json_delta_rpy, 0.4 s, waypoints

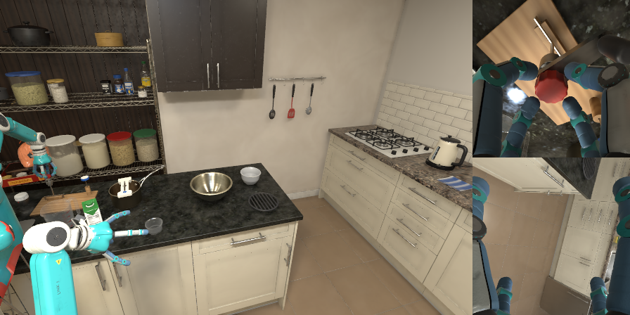R 461 -119 343, 69 38 -61, 70 -55 45, 126, tips 0 -73 123, 72 0 123, 0 72 123, -72 0 123. L 77 785 168, -2 -8 -100, 0 100 -8, 37, tips 0 25 123, 25 0 123, 0 -25 123, -25 0 123. Base. Camera 509 -753 886, 40 80 -44, 90 -44 1

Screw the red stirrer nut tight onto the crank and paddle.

{"right": {"position": {"x": 0.1, "y": -0.1, "z": 0.0}}, "left": {"position": {"x": 0.1, "y": 0.1, "z": -0.2}, "rotation": {"roll": 3.2, "pitch": 3.2, "yaw": 55.0}, "grip": 0.30, "thumb": {"thumb_x": 0.0, "thumb_y": 0.2, "thumb_z": -0.8}, "index": {"index_x": 0.6, "index_y": 0.0, "index_z": 0.0}, "middle": {"middle_x": 0.0, "middle_y": -0.1, "middle_z": -0.1}, "ring": {"ring_x": -0.1, "ring_y": 0.0, "ring_z": 0.0}}, "base": {"forward": -0.2, "left": 0.0, "turn_left": 0.0}}
